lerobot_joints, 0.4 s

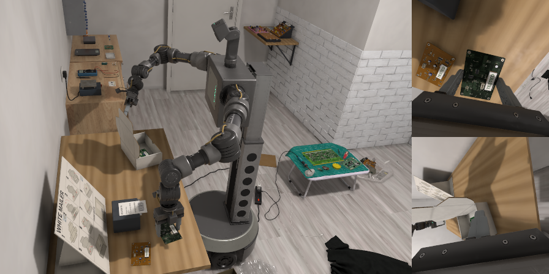R joints 85 44 -99 102 -28 3 -36, 599 -126 147, 31 71 -63, 16 -69 -70, 0. L joints 98 73 -118 69 -71 9 15, 421 685 61, 0 0 -100, -95 -31 0, 74. Torso joints 745. Base. Camera 532 1668 1139, -19 -82 -53, -98 18 8
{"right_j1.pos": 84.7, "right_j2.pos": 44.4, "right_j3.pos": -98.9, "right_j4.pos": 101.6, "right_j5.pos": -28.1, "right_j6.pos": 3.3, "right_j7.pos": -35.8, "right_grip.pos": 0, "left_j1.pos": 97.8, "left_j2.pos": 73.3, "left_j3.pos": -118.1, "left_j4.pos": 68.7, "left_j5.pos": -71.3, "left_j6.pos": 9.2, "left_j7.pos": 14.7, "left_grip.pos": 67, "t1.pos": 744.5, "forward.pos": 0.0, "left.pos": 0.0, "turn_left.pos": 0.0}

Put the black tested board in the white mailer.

{"right_j1.pos": 84.7, "right_j2.pos": 44.4, "right_j3.pos": -98.9, "right_j4.pos": 101.6, "right_j5.pos": -28.1, "right_j6.pos": 3.3, "right_j7.pos": -35.8, "right_grip.pos": 0, "left_j1.pos": 98.1, "left_j2.pos": 73.3, "left_j3.pos": -118.0, "left_j4.pos": 68.7, "left_j5.pos": -72.0, "left_j6.pos": 9.2, "left_j7.pos": 14.6, "left_grip.pos": 62, "t1.pos": 744.5, "forward.pos": -0.1, "left.pos": 0.0, "turn_left.pos": 0.0}
